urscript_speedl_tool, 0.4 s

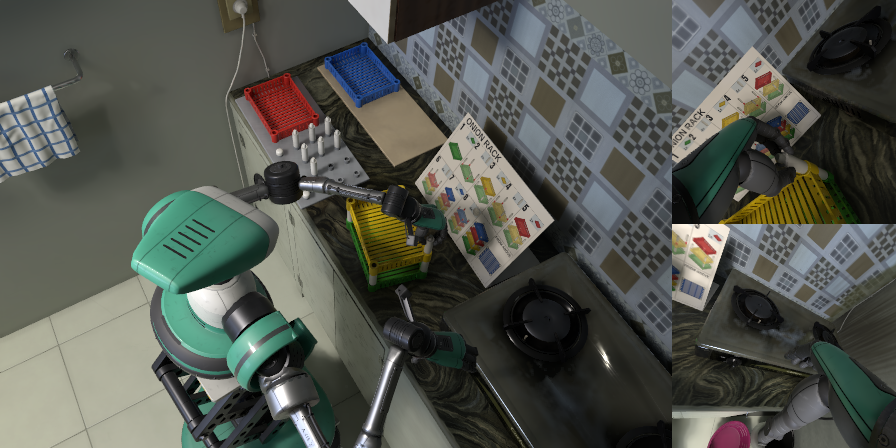R 218 1296 486, 0 100 1, 99 0 11, 96, tips 15 -12 123, 21 106 124, 4 106 125, -13 107 122, -28 104 102. L 231 1394 848, 0 100 1, -98 1 -20, 12, tips 15 -34 124, 24 -62 125, 6 -60 125, -10 -42 56, -22 -42 51. Base. Camera 2438, -1 84 54, 100 1 0

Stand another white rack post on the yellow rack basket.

speedl(in_tool([0.000, 0.000, 0.000, 0.00, 0.00, 0.00]), a=5) # right
rq_move(0) # right
set_thumb([0.000, 0.000, 0.000]) # right
set_index([0.000, 0.000, 0.000]) # right
set_middle([0.000, 0.000, 0.000]) # right
set_ring([0.000, 0.000, 0.000]) # right
set_little([0.000, 0.000, 0.000]) # right
speedl(in_tool([0.001, 0.000, 0.011, 0.00, 0.00, 0.00]), a=5) # left
rq_move(255) # left
set_thumb([-0.002, 0.027, 0.009]) # left
set_index([0.003, -0.013, 0.004]) # left
set_middle([0.000, -0.012, 0.006]) # left
set_ring([0.000, 0.000, 0.000]) # left
set_little([0.000, 0.000, 0.000]) # left
set_base([0.000, 0.000, 0.000])
